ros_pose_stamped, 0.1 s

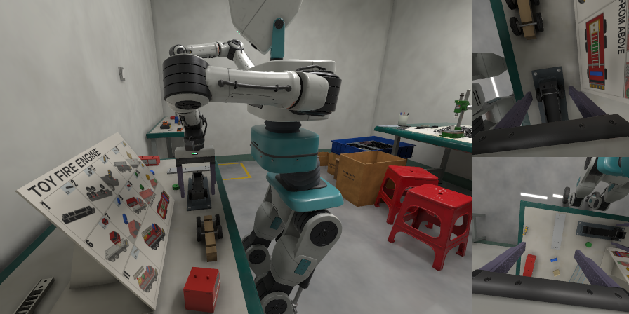R 406 -350 287, 0 0 -100, 0 100 0, 128. L 354 20 37, 0 0 -100, 100 0 0, 96. Base. Camera 339 745 395, -16 -94 -30, -98 17 -1
right_pose: {position: {x: 0.4057, y: -0.3499, z: 0.2871}, orientation: {x: 0.000, y: -1.000, z: 0.000, w: 0.000}}
right_gripper: {position: 0.1280}
left_pose: {position: {x: 0.3544, y: 0.0198, z: 0.0372}, orientation: {x: 0.707, y: 0.707, z: -0.002, w: 0.001}}
left_gripper: {position: 0.0957}
base: {forward: 0.0000, left: 0.0000, turn_left: 0.000}

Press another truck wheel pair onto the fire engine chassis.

right_pose: {position: {x: 0.4056, y: -0.3496, z: 0.2871}, orientation: {x: 0.000, y: -1.000, z: 0.000, w: 0.000}}
left_pose: {position: {x: 0.3542, y: 0.0284, z: 0.0642}, orientation: {x: 0.707, y: 0.707, z: -0.001, w: 0.001}}
